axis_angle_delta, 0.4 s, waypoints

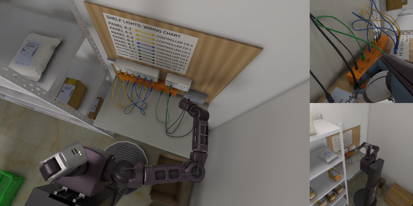R 543 -346 1031, 63 -11 -77, -1 99 -15, 1, tips 11 29 105, 13 49 107, 5 37 57, -8 35 50, -18 34 46. Base. Camera 169 -266 1977, 31 10 -94, 33 -95 1

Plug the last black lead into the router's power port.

position: 2.3 5.0 3.8; rotation: -0.20 -0.95 0.23 3.9; gripper: 0.0; thumb: 0.1 0.8 -0.2; index: 0.1 -0.9 -0.2; middle: 0.0 0.0 0.0; ring: 0.0 0.0 0.0; little: 0.0 0.0 0.0
